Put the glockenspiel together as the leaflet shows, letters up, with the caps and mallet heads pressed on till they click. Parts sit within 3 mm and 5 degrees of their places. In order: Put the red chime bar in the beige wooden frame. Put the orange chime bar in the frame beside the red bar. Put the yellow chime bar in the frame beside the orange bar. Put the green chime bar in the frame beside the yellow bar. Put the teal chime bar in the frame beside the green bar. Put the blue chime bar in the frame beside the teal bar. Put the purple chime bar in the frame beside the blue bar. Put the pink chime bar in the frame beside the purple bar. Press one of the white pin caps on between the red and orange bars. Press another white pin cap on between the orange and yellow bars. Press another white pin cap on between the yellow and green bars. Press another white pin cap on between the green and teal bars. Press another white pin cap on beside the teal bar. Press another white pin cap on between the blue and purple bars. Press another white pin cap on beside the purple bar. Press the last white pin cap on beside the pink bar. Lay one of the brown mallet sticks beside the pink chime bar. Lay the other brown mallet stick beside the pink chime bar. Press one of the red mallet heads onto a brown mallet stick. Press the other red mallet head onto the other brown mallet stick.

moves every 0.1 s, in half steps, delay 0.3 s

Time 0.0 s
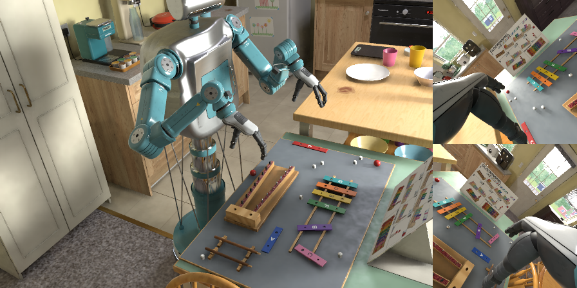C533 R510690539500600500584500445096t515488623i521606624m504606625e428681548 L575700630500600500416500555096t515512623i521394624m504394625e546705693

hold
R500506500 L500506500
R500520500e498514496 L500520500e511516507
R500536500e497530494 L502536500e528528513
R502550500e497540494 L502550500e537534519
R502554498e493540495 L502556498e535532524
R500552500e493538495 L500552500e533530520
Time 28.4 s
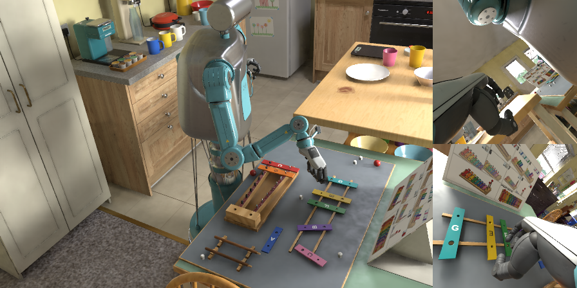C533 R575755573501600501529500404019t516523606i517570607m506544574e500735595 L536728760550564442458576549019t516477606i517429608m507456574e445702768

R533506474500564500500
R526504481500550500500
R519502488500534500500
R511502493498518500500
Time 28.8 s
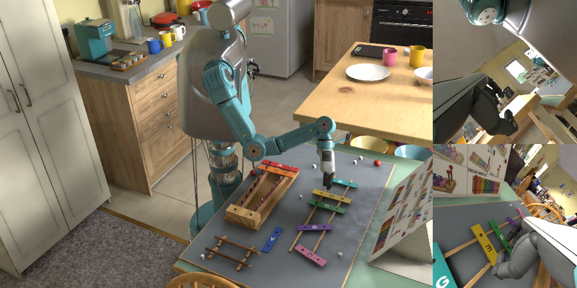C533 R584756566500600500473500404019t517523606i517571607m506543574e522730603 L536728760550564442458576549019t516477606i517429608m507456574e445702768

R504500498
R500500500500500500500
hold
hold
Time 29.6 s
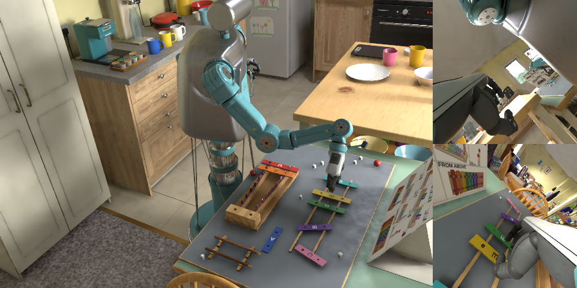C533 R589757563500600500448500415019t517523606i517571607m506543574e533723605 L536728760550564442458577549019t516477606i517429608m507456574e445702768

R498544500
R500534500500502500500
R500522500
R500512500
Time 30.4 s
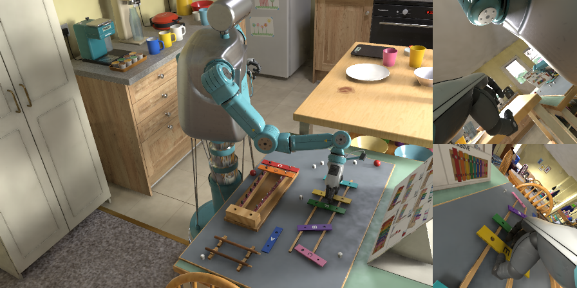C533 R588770563500600500447500415019t517523606i517571607m506543574e532725606 L536728760550564442458577549019t516477606i517429608m507456574e445702768

hold
Ri500495500
Rt500502500i500495500
Rt500496499i501495500
Ri501495500
Rt500500499i500498499
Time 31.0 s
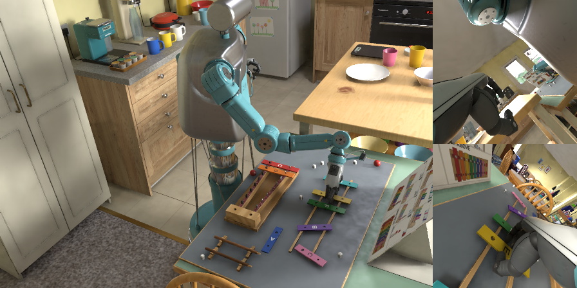C533 R588770563500600500447500415013t517528607i517567608m506543574e531725606 L536728760550564442458577549019t516477606i517429608m507456574e445702768

Rt500505499i500497498m500500497
Rt500506499
Rt500506499i501495498m500500497
R500494500t500506498i501493497m500500497
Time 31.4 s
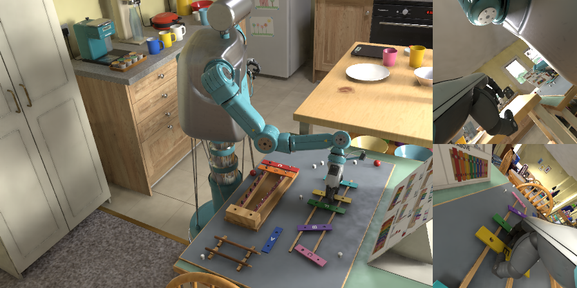C533 R588770563500600500447500415013t517525606i518562608m506543574e531725606 L536728760550564442458577549019t516477606i517429608m507456574e445702768

R500484500500498500500m500500497
R496474502500492500500t500507497i501492497m500500497
R489466505500482500500
R477468511500466500500i502491496m500500497
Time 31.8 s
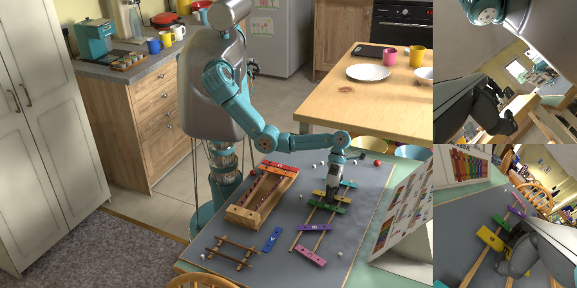C533 R588769563500600500447500415011t517527607i518564608m506544570e532725606 L536728760550564442458577549019t516477606i517429608m507456574e445702768

R468480518500448500500
R460488521500434500500m500500497
R455488524500428500500
R453488526500426500500e392522463
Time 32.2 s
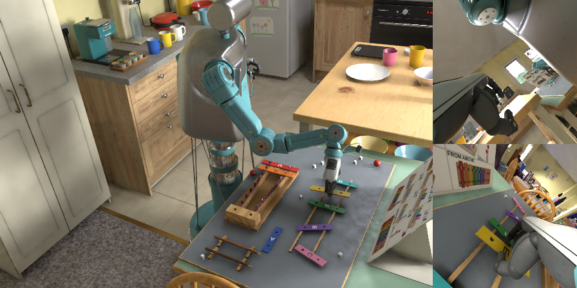C533 R586763564500600500460500408011t517527607i518564608m506544567e526729605 L536728760550564442458577549019t516477606i517429608m507456574e445702768

R453488526500424502500t501508496m500501498
R455488526500422502500
R455488526502424500500
R453488524502424500500
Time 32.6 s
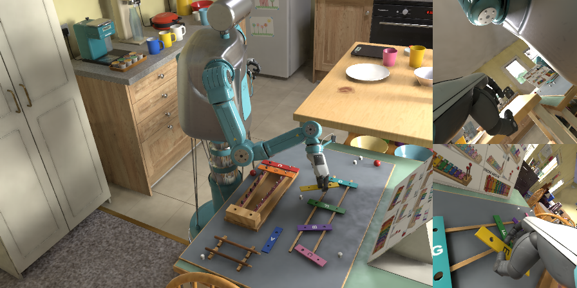C533 R576760569500600500511500401011t517527607i518564608m506544564e504736600 L536728760550564442458577549019t516477606i517429608m507456574e445702768

R453488524502424500500
R455488524502424500500e402446444
R455488524502424500500
R453488524502424500500
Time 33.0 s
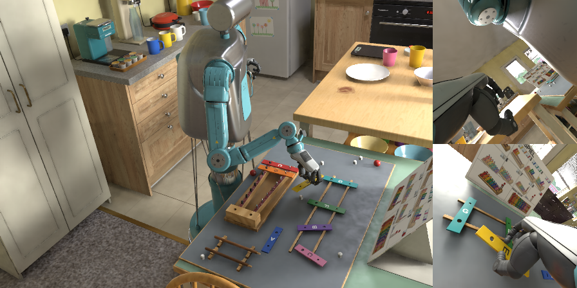C533 R566758575500600499563500423012t518528607i518564608m506545562e481734591 L536728760550564442458577549019t516477606i517429608m507456574e445702768

R453488524502424500500
R455488524502424500500
R456486522502424500500
R454488522502424500500e471422461
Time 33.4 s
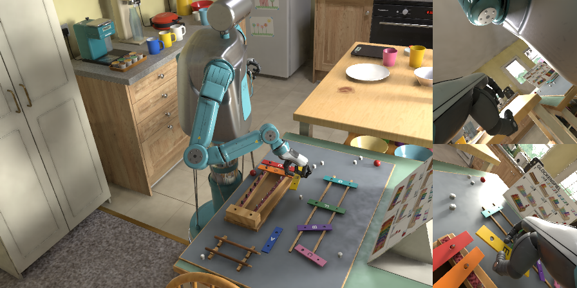C533 R556755581500600499595500469012t518528607i518564608m506545562e462721579 L536728760550564442458577549019t516477606i517429608m507456574e445702768

R454488522502424500500e482434470
R456488522500426500500i501492496e493448475
R456488520500426500500
R460490517502432500500
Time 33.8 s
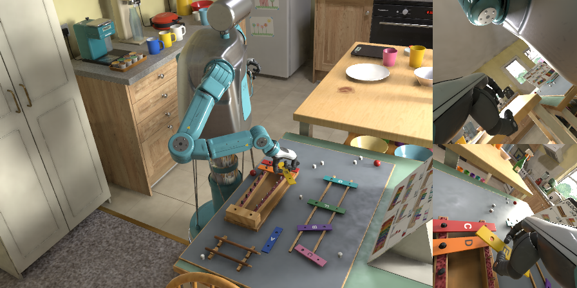C533 R546753587500600500596500526012t518528607i518564608m506545562e452703570 L536728760550564442458577549019t516477606i517429608m507456574e445702768

R468494514502444502500
R477506509500460502500
R486520504500476502500
R492526503500488500500
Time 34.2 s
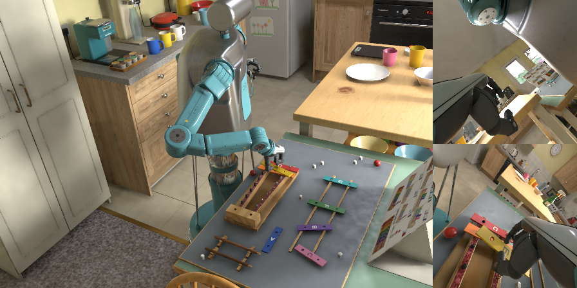C533 R536750592501600500569500573012t518528607i518564608m506545562e451694565 L536728760550564442458577549019t516477606i517429608m507456574e445702768

R498524500
R500516500
hold
hold
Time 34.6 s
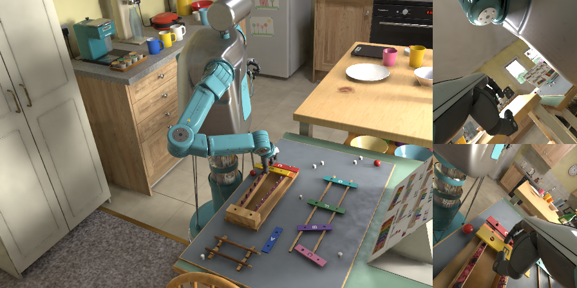C533 R532753593500600500552500585012t518528607i518564608m506545562e453693564 L536728760550564442458577549019t516477606i517429608m507456574e445702768

hold
R502504498500502502500
R502510498501504504500
R502510500
R502508500t499508496
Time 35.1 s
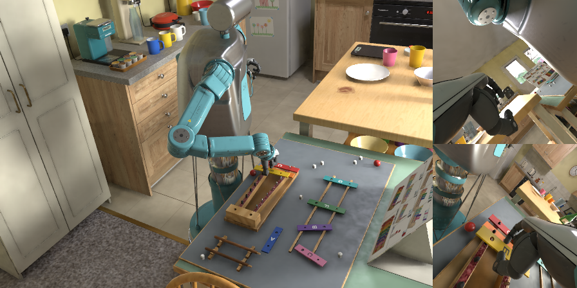C533 R532755593500600500552500586012t518528607i518564608m506545562e454693564 L536728760550564442458577549019t516477606i517429608m507456574e445702768

R500506500502500500500
R500508500
R500508500
R500508500
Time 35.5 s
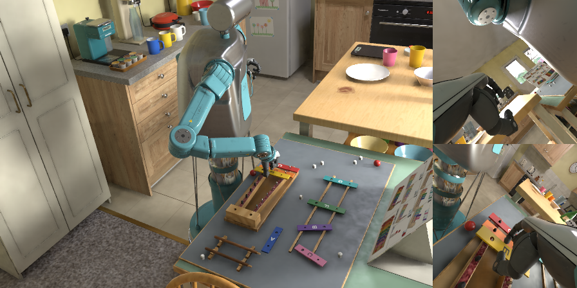C533 R533757593499600500553500585012t518528607i518564608m506545562e455693563 L536728760550564442458577549019t516477606i517429608m507456574e445702768

R500510500
R500512500
R500508500
hold
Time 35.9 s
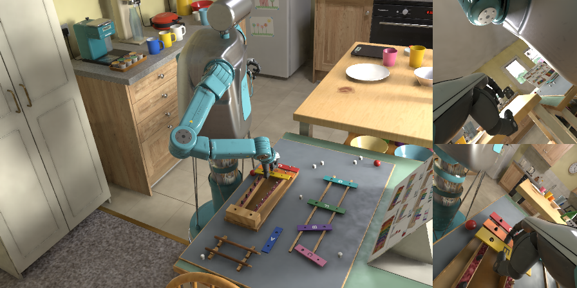C533 R533759593499600501553500585012t517528607i518564608m506545562e455694563 L536728760550564442458577549019t516477606i517429608m507456574e445702768

hold
hold
R500502500t500504498i501496499
R500506500t499500500i500499500
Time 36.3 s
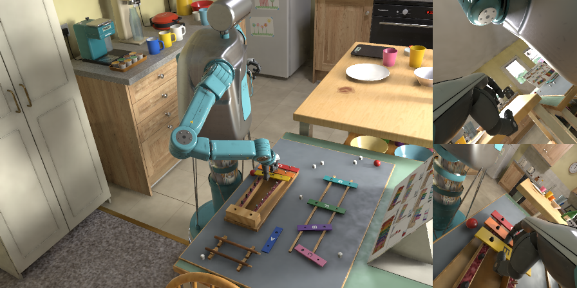C533 R533761593499600501553500585012t517528607i518564608m506545562e455694563 L536728760550564442458577549019t516477606i517429608m507456574e445702768

R500504500t500499500i500501500
R502496500t500498500i500502500
R504484498t500497500i500503500
R507472493t500494500i499507499m500499505
R522464479t500497499m500499506
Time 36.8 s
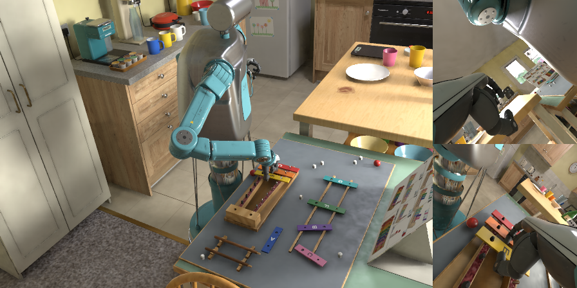C533 R533761593499600501553500585012t517527607i518564609m506545562e455694563 L536728760550564442458577549019t516477606i517429608m507456574e445702768

R540462463i499503499m500500506
R563476442m500500506e564468462
R580494429m500500506
R574500434e586448461
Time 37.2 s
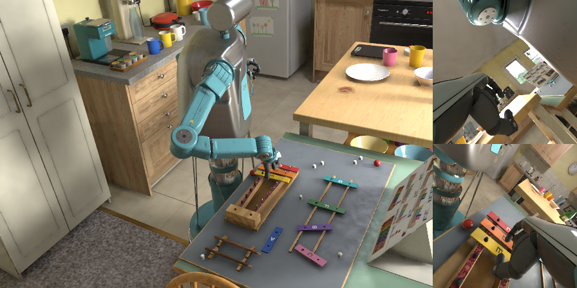C533 R535756591499600501553500585020t517522607i517570608m506543566e457693562 L536728760550564442458577549019t516477606i517429608m507456574e445702768

R555500445498500498500e562470478
R546500452e540516497
R548502453e536560512
R563502444498500498500e556588525
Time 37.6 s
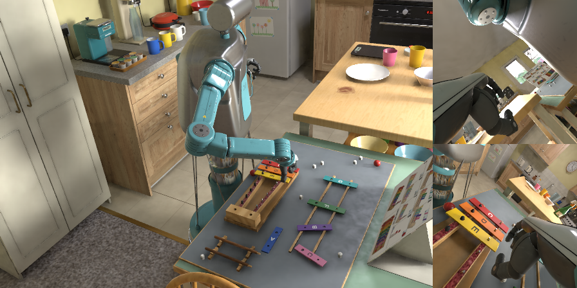C533 R550753578498600502553500585019t517523606i517571607m506543574e473685554 L536728760550564442458576549019t516477606i517429608m507456574e445702768

R578504430e585590533
R580502429e603560529
R573502438
R554504453498500498500
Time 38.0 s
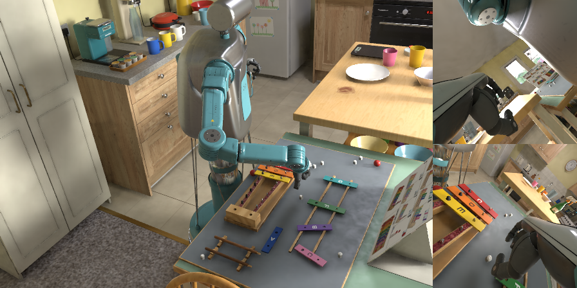C533 R561754567499600501553500585019t517523606i517571607m506544574e483695556 L536728760550564442458576549019t516477606i517429608m507456574e445702768

R534508469
R516512484
R505514493
R500510498
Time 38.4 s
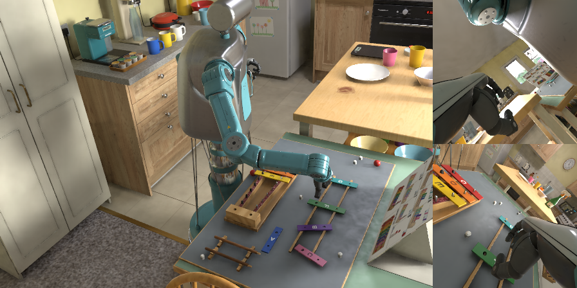C533 R576754554499600501553499585019t517523606i517571607m506544574e503703561 L536728760550564442458576549019t516477606i517429608m507456574e445702768

hold
R500500500
hold
hold
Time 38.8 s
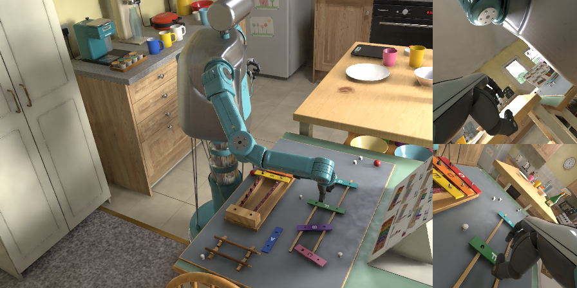C533 R578757552500600500553500585019t517523606i517571607m506544574e507703562 L536728760550564442458576549019t516477606i517429608m507456574e445702768

R500508500
R500518500
R500532500
R500542498
R500544500
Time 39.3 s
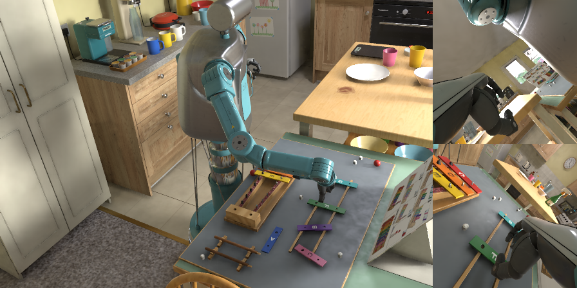C533 R578757552500600500553500585019t517523606i517571607m506544574e507703562 L536728760550564442458577549019t516477606i517429608m507456574e445702768

R500538500
R500528500
R500516500
hold
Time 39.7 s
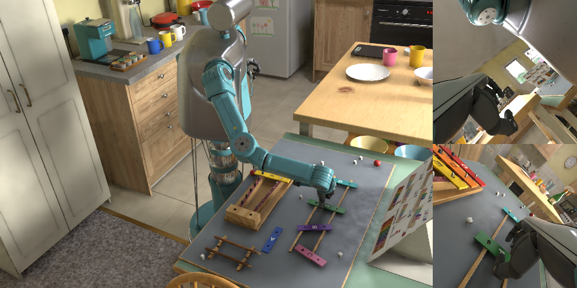C533 R578766552500600500553500585019t517523606i517571607m506544574e509706565 L536728760550564442458577549019t516477606i517429608m507456574e445702768

R500502500
hold
hold
hold
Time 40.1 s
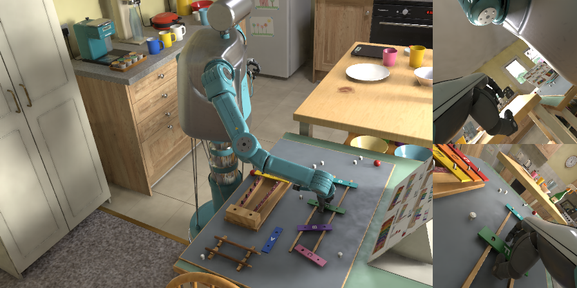C533 R578770552500600500553500585019t517523606i517571607m506544574e510707566 L536728760550564442458577549019t516477606i517429608m507456574e445702768

Rt500505500i500495500
hold
Ri500495500
Rt500502500i500495500
Ri500495500
Rt500497500i500499500
Rt500501499i500498499m500500499
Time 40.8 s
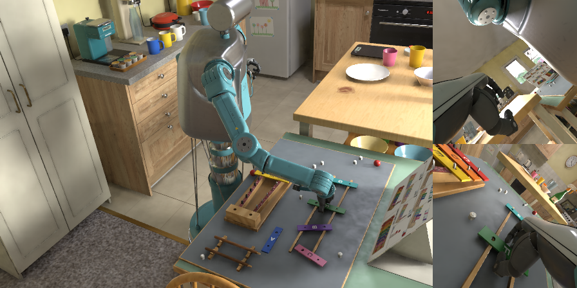C533 R578770552500600500553500585013t517527606i517566608m506544574e510707566 L536728760550564442458577549019t516477606i517429608m507456574e445702768

Ri501497498m500500497
R498492500t500504499i500496499
R496480502t500504499i501495498m500500497
R485458510t500505498i501494498m500500497
R466438520i501493497m500500497
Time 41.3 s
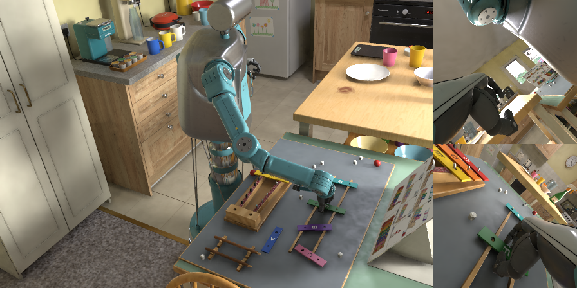C533 R578770552500600500553500585012t517527606i518564608m506544573e510707566 L536728760550564442458577549019t516477606i517429608m507456574e445702768

R442438538t500506497m500500497
R420452553e383460467
R411468560t501507497i502491496m500500497e383438469
R415480559e401444482
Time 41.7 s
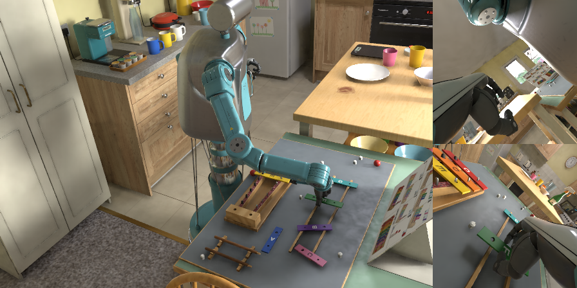C533 R574761554500600499553500585011t517528607i518564608m506544569e502705562 L536728760550564442458576549019t516477606i517429608m507456574e445702768

R423486558e414482505
R415486563504498499500m500501498e410534536
R400486567e396548556
R399486561500500502500e401534559
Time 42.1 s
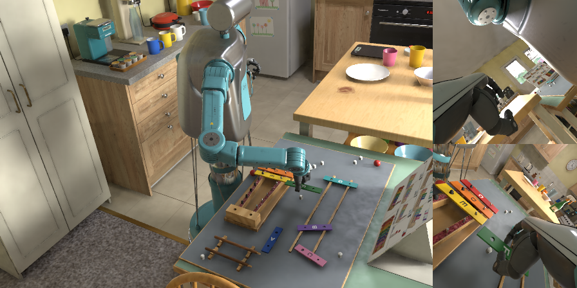C533 R557754566500600499553501585011t518528607i518564608m506544565e478695556 L536728760550564442458577549019t516477606i517429608m507456574e445702768

R414490555
R441502540
R465520525
R483526512
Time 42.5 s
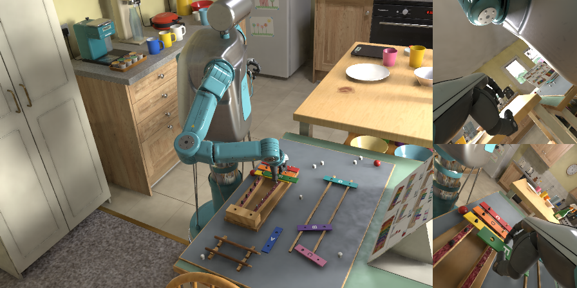C533 R537751579501600500552500585012t518527607i518564608m506545564e457702566 L536728760550564442458577549019t516477606i517429608m507456574e445702768

R495524505
R498516500
hold
hold
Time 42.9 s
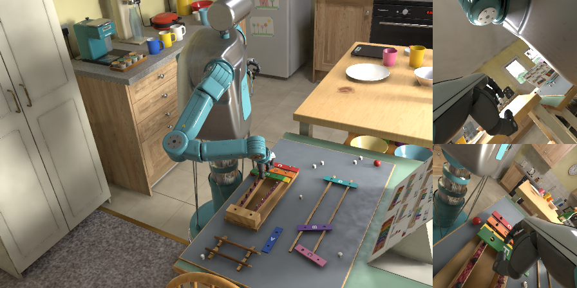C533 R528753585500600500552500585012t518527608i518564608m506545564e448704573 L536728760550564442458577549019t516477606i517429608m507456574e445702768

R502500500
R502504500500500502500
R502510500502500504500
R504510499
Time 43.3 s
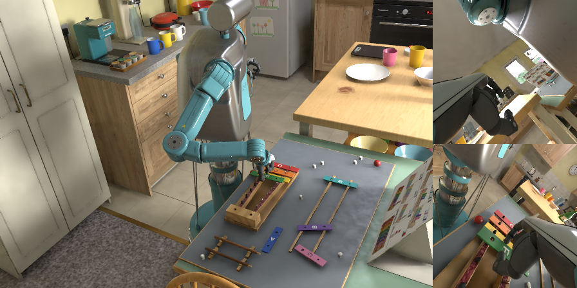C533 R527755585500600500552500585012t518527608i518564608m506545564e448704573 L536728760550564442458577549019t516477606i517429608m507456574e445702768

R502508500502500502500
R500508500t499508496m500500499
R500508500
R500508500
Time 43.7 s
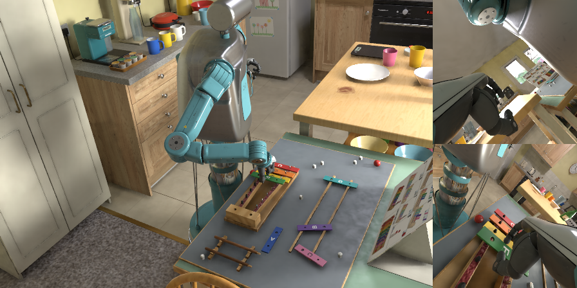C533 R528757585498600501552500585012t518527608i518564608m506545564e450705572 L536728760550564442458577549019t516477606i517429608m507456574e445702768

R500508500
R500510500
R500512500
hold
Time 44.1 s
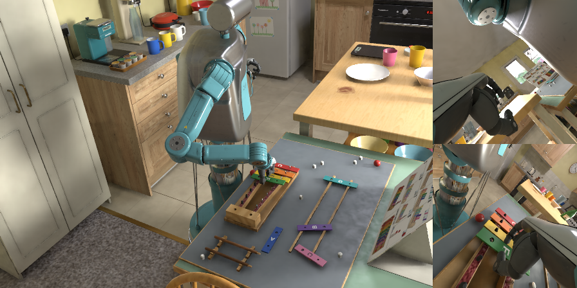C533 R528759585497600502552500585012t517528607i518564608m506545563e450705572 L536728760550564442458577549019t516477606i517429608m507456574e445702768

hold
hold
hold
hold
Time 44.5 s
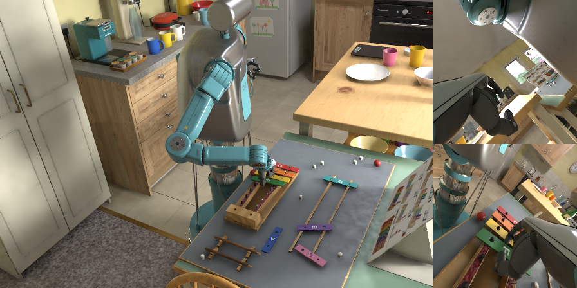C533 R528761585497600502552500585012t517528607i518564608m506545563e450706573 L536728760550564442458577549019t516477606i517429608m507456574e445702768

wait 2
R500502502t500504498i500496499
R500506502t499500500i500499500
Rt500499500i500501500
R502498500t500498500i500502500
R502484500t500497501i500503500
R508472499t499495500i499506499m500499503
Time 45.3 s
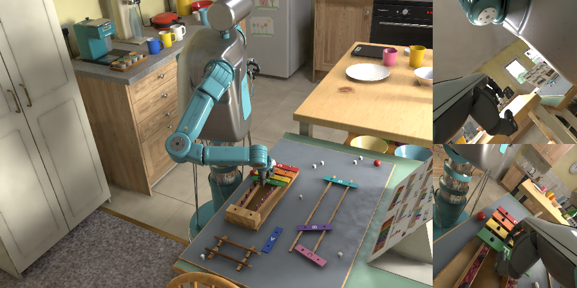C533 R528761585497600502552500585012t518528607i518564609m506545563e450706573 L536728760550564442458577549019t516477606i517429608m507456574e445702768

R526464501t499497499i499506499m500499506
R552462499m500500507
R583476500t500500499m500500506
R603492501500500498500m500500505
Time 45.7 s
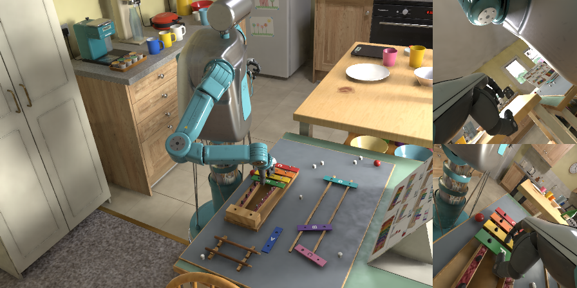C533 R529758585498600502552500585017t517524608i518567608m506544563e451705572 L536728760550564442458577549019t516477606i517429608m507456574e445702768

R609498500m500500504e603486457
R609500500
R613502498498502498500e607534502
R623502500498500496500e616552525
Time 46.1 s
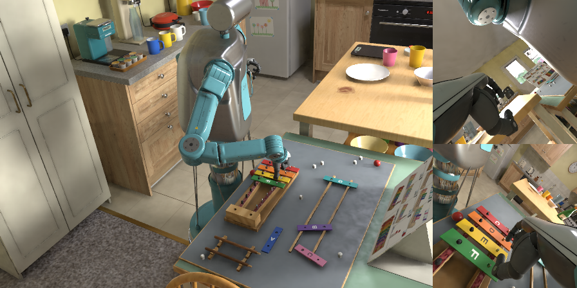C533 R545753586498600501552500585020t517523607i517571608m506544572e466703563 L536728760550564442458576549019t516477606i517429608m507456574e445702768

R627502502
R627502502
R615502503498500496500
R597502504
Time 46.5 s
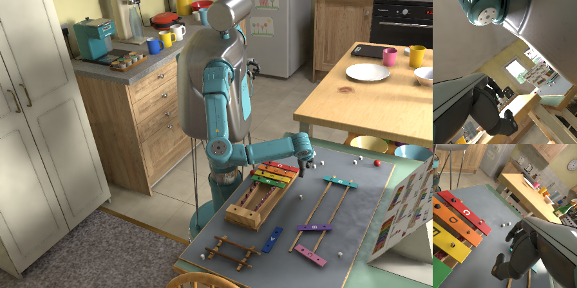C533 R569753585498600501552500585020t517523606i517572608m506544574e490708563 L536728760550564442458576549019t516477606i517429608m507456574e445702768

R567506502
R538510501
R518514500
R506514501
